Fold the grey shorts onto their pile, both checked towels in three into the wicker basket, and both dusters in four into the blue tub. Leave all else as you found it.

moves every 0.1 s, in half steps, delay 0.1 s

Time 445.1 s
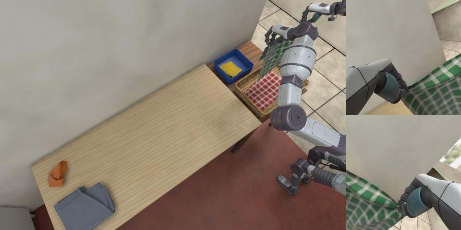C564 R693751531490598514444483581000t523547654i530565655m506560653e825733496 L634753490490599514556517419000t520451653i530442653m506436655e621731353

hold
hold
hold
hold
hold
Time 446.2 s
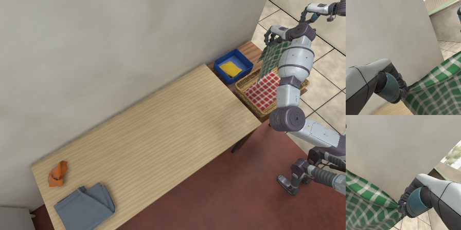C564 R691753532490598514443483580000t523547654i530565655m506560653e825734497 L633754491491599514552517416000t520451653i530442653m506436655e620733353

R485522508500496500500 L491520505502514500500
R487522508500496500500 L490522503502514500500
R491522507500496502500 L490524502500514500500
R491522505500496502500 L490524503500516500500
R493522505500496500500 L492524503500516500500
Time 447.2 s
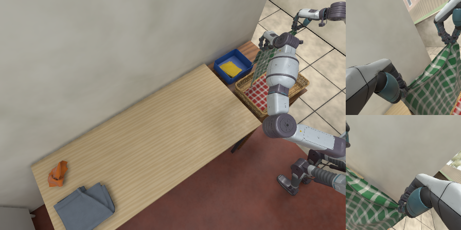C564 R686765535489599513437483576000t523547654i530565655m506560653e822740499 L629767492495598517528518406000t520451653i530441654m506436655e615744349

R494526503500498502500 L494538503500516500500
R496526503500496502500 L494538503500516500500
R496524503 L494536501500514498500e495516493
R498520500500498500500e500502500 L496530501500510498500e495512495
R500516500 L498520498500508500500
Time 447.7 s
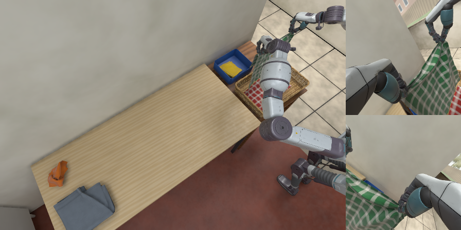C564 R685772536488598513436482575000t523547654i530565655m506560653e823744501 L627777493498599517515517403000t520451653i530441654m506436655e612750348

L500510500
hold
R500500500
hold
hold
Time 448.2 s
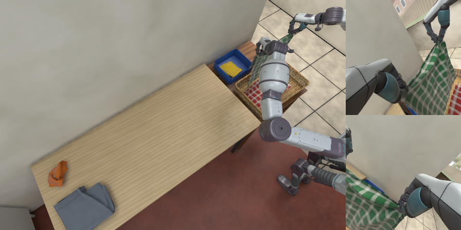C564 R685774536488598513436482574000t523547654i530565655m506560653e823744501 L627779493498598517512517402000t520451653i530441654m506436655e612752347

hold
hold
hold
hold
hold
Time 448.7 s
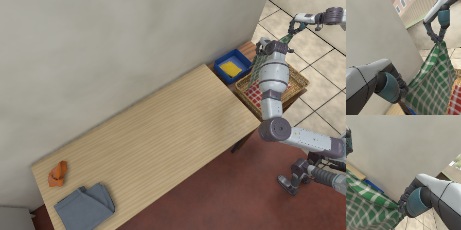C564 R685774536488598513436482574000t523547654i530565655m506560653e823744501 L627779493498598517512517402000t520451653i530441654m506436655e612752347

hold
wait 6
R500508500 L500510500
R498518502 L500520500
R499530504 L500530500
R497536505500502500500 L500532500
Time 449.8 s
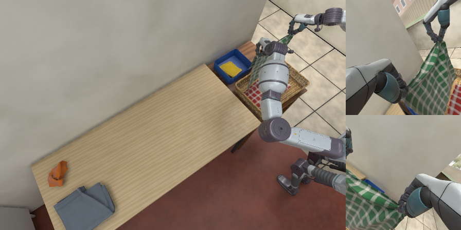C564 R685775536488598513436482574000t523547654i530565655m506560653e823744501 L627781493498598517512517402000t520451653i530441654m506436655e612753347

R498540502 L502538498
R502542498 L503542493
R512542486e514512502 L511540482e495510481
R520540475e522510501 L522538472
R525532468e526510500 L527534468
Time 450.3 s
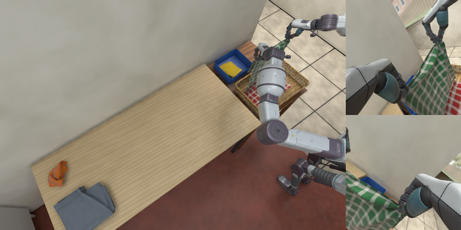C564 R685786536489598513436482575000t523547654i530565655m506560653e824749502 L628791491498599517512517402000t520451653i530441654m506436655e610757345

R527534468498500498500e524512500 L525532468500498500500
R526536470e524512500 L524534470498496498500
R524534470e522508499 L524534470498496498500
R524532470e522508499 L524534470498496500500
R525532466498500498500 L525534468498496500500
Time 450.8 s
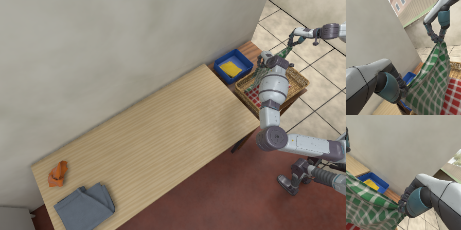C564 R692795527489599513436483575000t523547654i530565655m506560653e831752502 L635800483498599517514517403000t520451653i530441654m506436655e609760338

R525530466 L525530468498496498500
R525534468 L525534468496496499500
R524534470498500498500 L526532470496494499500
R526534470497500496500 L524532472496492499500
R526532470495500497500 L524532470496492499500
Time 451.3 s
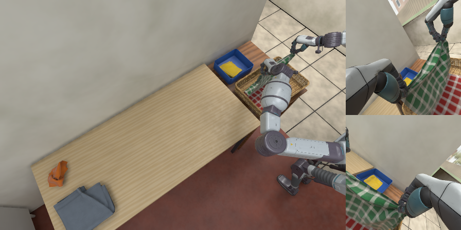C564 R698804519490599512436484575000t523547654i530565655m506560653e837756502 L642809474497599515519515403000t520451653i530441654m506436655e608763332

R523532468495500497500e514506498 L526532470496492499500
R524532470e518506497 L526534470496492499500
R526532470497500496500e516508498 L526532470496492499500e499504492
R526534470495500497500e516510498 L524532470496492501500e499502492
R525532468495500497500 L524530470496490501500e499506496
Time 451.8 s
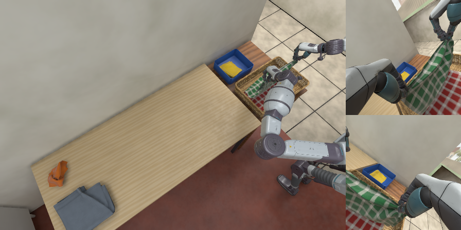C564 R705813510492599509436488576000t523547654i530565655m506560653e842759501 L648818466497599511526511404000t520451653i530441654m506436655e608765330

R525532468495500497500 L525532468496490499500e499506494
R525528468497500496500 L525530468495490497500
R525530468497500496500 L525530468494488499500
R525528468495500497500 L528530469494488499500
R527530468495500497500 L528530469496490499500
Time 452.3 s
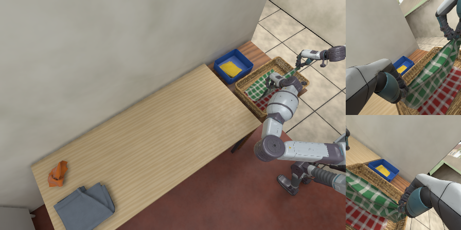C564 R712821501495600507436491576000t523547654i530565655m506560653e846761501 L655826457497600508536508407000t520451653i530442653m506436655e607767328

R527530468495500497500 L527530468496490499500
R525528466495500495500e512502498 L525526468494488499500
R523524468495500495500 L525526468493488497500
R522522472495500497500 L524524472493490497500
R520520475495500497500 L519520477493492497500e499498508
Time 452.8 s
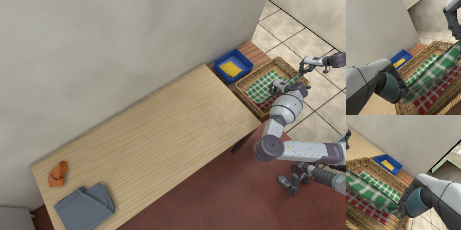C564 R719828493498600503436496577000t523547654i530565655m506560653e849764500 L662833449498600503545504411000t520451653i530442653m506436655e607770329

R515514481495500497500 L515512481496494499500
R512510486 L510508486498496498500
R507506491 L505508491
R502502498500500498500 L502502498498498500500
hold
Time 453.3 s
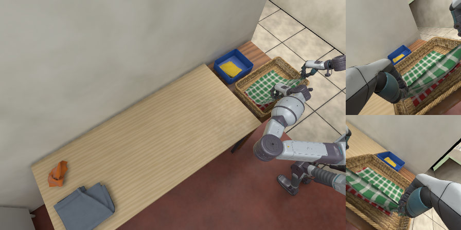C564 R722832488499600500436500577000t523547654i530565655m506560653e851765500 L666837444500600500550500413000t520451653i530442653m506436655e607770330

hold
R500500500
hold
hold
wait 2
R495502507 L495502507
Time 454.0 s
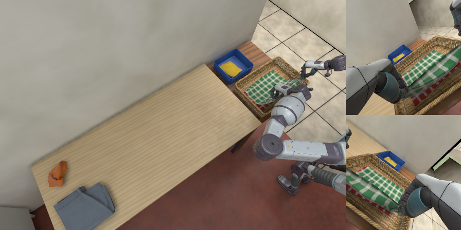C564 R722832488500600500436500577000t523547654i530565655m506560653e851765500 L666836444500600500550500414000t520451653i530442653m506436655e607770330

R488504514500500502500 L488504514502500500500
R481508523502502502500 L481506523502498500500
R476510530e479498505 L476506530502498502500
R471512535502502502500 L473508534502498502500e500498514
R469512537503502504500 L471510537502498502500
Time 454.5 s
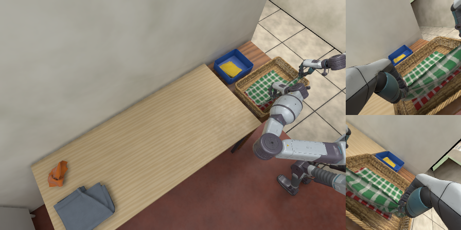C564 R719834492500600501437499577000t523547654i530565655m506560653e848766501 L662837449500600501551501414000t520451653i530442653m506436655e607771332

R470514539503502504500 L470510539504498501500
R472518541503502504500 L470514539505498503500
R470516539505502503500 L470512539505498503500
R469518537505502503500 L471514537505498503500e501506518
R471518537505502503500e477508506 L471516535505498503500e500506516
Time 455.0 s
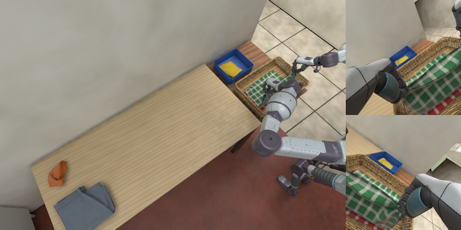C564 R711838503497600503438496578000t523547654i530565655m506560653e842768503 L654841459498600503552504415000t520451653i530442653m506436655e607772337

R473522536505502503500e479508505 L471518535505496503500e501508518
R473522534505502503500e479510505 L473518536507496503500e501510518
R475530534505502505500e481518505 L475524534507498503500
R475530532507502505500 L475528532507498505500
R474532530507502505500 L474530530507498505500
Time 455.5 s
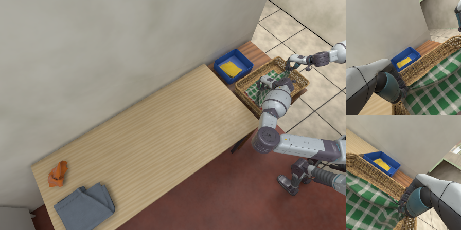C564 R703844513495600507440491579000t523547654i530565655m506560653e836771504 L647846469495600507554509416000t520451653i530442653m506436655e608775342

R476534528507502505500 L476534530507498505500
R478536528507502505500 L478534528507498505500
R482540525507502507500e482524503 L482536525509498505500e502520514
R483542523507502507500 L481538523509498505500
R485544521507502507500 L483540521509500505500
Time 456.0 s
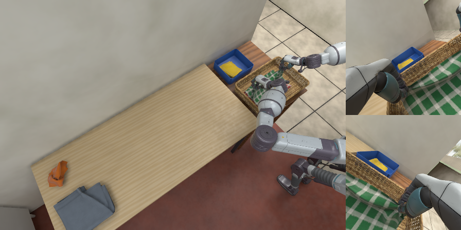C564 R697853520491599513442484580000t523547654i530565655m506560653e831777505 L641855477491599513556516418000t520451653i530442653m506436655e608781346

R485546519509502505500 L485546519507498505500
R486548516509502505500e488532502 L486546516509498507500
R488548514507500507500e488530500 L488546516509498507500
R492544511507500507500e492530499 L490544512507500505500
R493540509507502505500e492530499 L493540509507500505500
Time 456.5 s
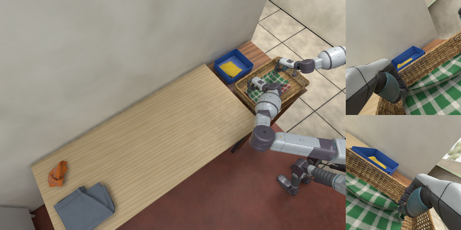C564 R693866526486597519444476579000t523547654i530565655m506560653e827785506 L636866482486597519556524421000t520451653i530442653m506436655e609789349

R495534505507502505500e494528499 L495534505507500505500
R497524505 L497524505
R498514502502500502500
hold
hold
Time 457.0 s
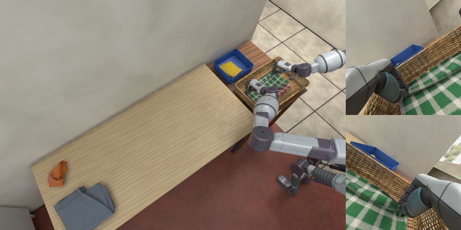C564 R692873527483596524445471578000t523547654i530565655m506560653e825791506 L635874484483596523555529421000t520451653i530442653m506436655e610794350

hold
hold
Rt503535484i498477489m501494496 L498502500502500500500t506468486i499518491m501511494
R498500502502500502500t501517493i499492496m500505499 L496500503502500502500t504486494i500502498m500500497
R497500505t499496498i499509499m500514500 L497500505502500502500t502506499i500486501m500488499
R497500505502500502500t499487500i499516501m500515501 L497500507502500502500t501514501i500480501m500486500
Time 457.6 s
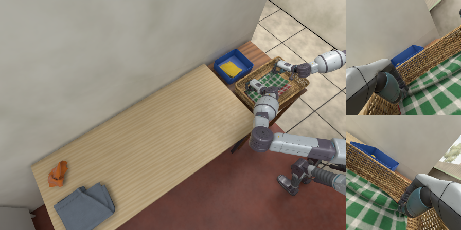C564 R692873528483595525445470578000t523548654i530566655m506561653e825792506 L635874484483596524555530422000t520451653i530440654m506435655e610794350

R497500505502500502500t499484500i499516499m500518502 L497500507502500502500t502516502m500485501
R497500505502500502500t499490501i500509500m500510502 L497500505502500502500t500510501i500490500m500493500
R497500505502500502500t500497500i500502499m500504501 L495500505502500502500t500503500m500498500
R497500505503500504500i500499500 L495500505503500504500
R497500505t500501500 L497498507
